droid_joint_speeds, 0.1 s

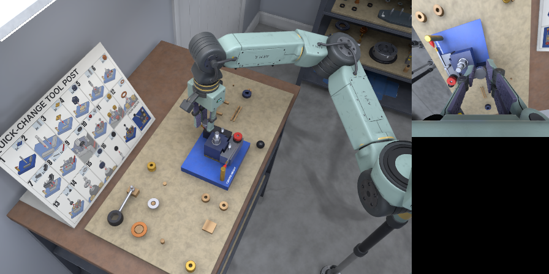R joints 51 107 -74 97 -71 103 -27, 713 5 142, 0 1 -100, 98 -22 0, 23. Torso joints 584. Base. Camera 421 551 906, 28 -53 -80, -87 -48 1

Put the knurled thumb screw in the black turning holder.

[0.13, 0.05, 0.01, 0.00, 0.05, -0.01, -1.51, 0.84, -0.009, 0.000, 0.000, 0.00]
